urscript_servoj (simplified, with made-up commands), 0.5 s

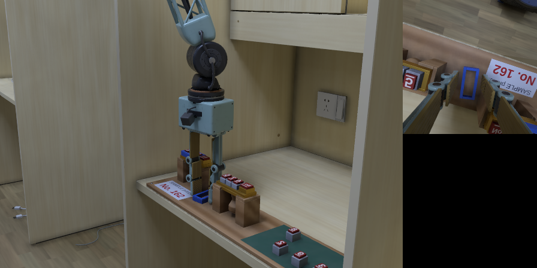R joints 20 52 107 0 21 -31, 734 -261 788, 0 0 -100, -19 98 0, 53. Torso joints 159. Camera 81 -1208 1258, 54 80 -27, 83 -56 0
servoj([0.3554, 0.9117, 1.8643, 0.0034, 0.3688, -0.5472])
rq_move(178)
set_torso([0.159])

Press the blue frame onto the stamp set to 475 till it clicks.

servoj([0.3554, 0.9126, 1.8647, 0.0032, 0.3668, -0.5470])
rq_move(226)
